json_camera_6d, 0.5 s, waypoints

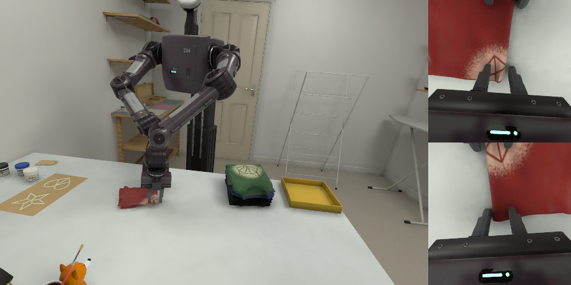R -265 193 980, -10 97 23, -96 -4 -27, 32. L -238 230 883, -15 90 40, 96 4 28, 32. Base. Camera 548, 7 -94 -34
{"right": {"position": [-0.265, 0.193, 0.980], "rotation": [0.256, 0.246, -0.935, -0.961, -0.040, -0.273], "gripper": 0.032}, "left": {"position": [-0.238, 0.230, 0.883], "rotation": [-0.233, -0.431, 0.872, 0.960, 0.040, 0.276], "gripper": 0.032}, "base": [0.000, 0.000, 0.000]}

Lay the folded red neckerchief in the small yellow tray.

{"right": {"position": [-0.268, 0.195, 0.980], "rotation": [0.256, 0.247, -0.935, -0.961, -0.042, -0.275], "gripper": 0.024}, "left": {"position": [-0.240, 0.231, 0.884], "rotation": [-0.232, -0.431, 0.872, 0.960, 0.040, 0.275], "gripper": 0.025}, "base": [0.000, 0.000, 0.000]}
